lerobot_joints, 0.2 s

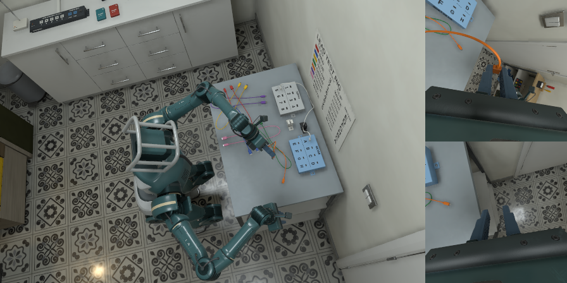R joints 117 67 -101 101 -91 80 34, 518 -359 166, 43 1 -90, -1 -100 -1, 26. L joints 115 7 -77 70 -88 73 92, 537 -111 336, 48 -49 -72, 20 -74 64, 15. Torso joints 254. Base. Camera 402 -608 1699, -7 41 -91, 97 -19 -16
{"right_j1.pos": 116.8, "right_j2.pos": 67.4, "right_j3.pos": -100.8, "right_j4.pos": 100.9, "right_j5.pos": -91.0, "right_j6.pos": 80.0, "right_j7.pos": 34.1, "right_grip.pos": 24, "left_j1.pos": 115.2, "left_j2.pos": 6.5, "left_j3.pos": -76.6, "left_j4.pos": 70.3, "left_j5.pos": -88.0, "left_j6.pos": 72.5, "left_j7.pos": 92.1, "left_grip.pos": 13, "t1.pos": 254.1, "forward.pos": 0.0, "left.pos": 0.0, "turn_left.pos": 0.0}

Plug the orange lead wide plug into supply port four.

{"right_j1.pos": 116.8, "right_j2.pos": 67.4, "right_j3.pos": -100.8, "right_j4.pos": 100.9, "right_j5.pos": -91.0, "right_j6.pos": 80.0, "right_j7.pos": 34.2, "right_grip.pos": 24, "left_j1.pos": 120.8, "left_j2.pos": 6.1, "left_j3.pos": -75.5, "left_j4.pos": 67.5, "left_j5.pos": -88.9, "left_j6.pos": 75.3, "left_j7.pos": 79.8, "left_grip.pos": 0, "t1.pos": 254.1, "forward.pos": 0.0, "left.pos": 0.0, "turn_left.pos": 0.0}
